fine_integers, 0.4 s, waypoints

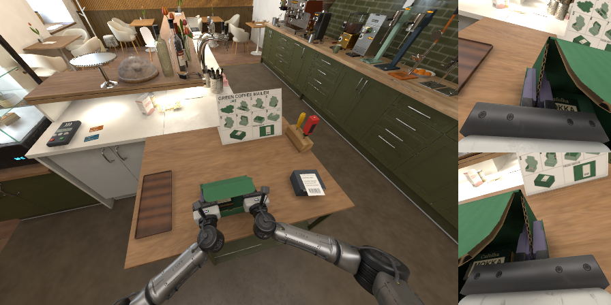R 563 -120 1020, 99 12 -12, 11 -99 -3, 2. L 532 78 1020, 97 19 -12, 19 -98 3, 2. Base. Head -4 49. Camera 238 -6 1618, 66 -5 -75, -7 -100 0
56265,-11997,102003,-22773,-979,-20130,219,53186,7787,101964,-22594,-2517,-20110,219,0,0,0,-737,8484

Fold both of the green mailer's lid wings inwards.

56279,-12052,101911,-22839,-940,-20027,22,53211,7739,101964,-22655,-2579,-20110,2619,8,-17,-6,-730,8484
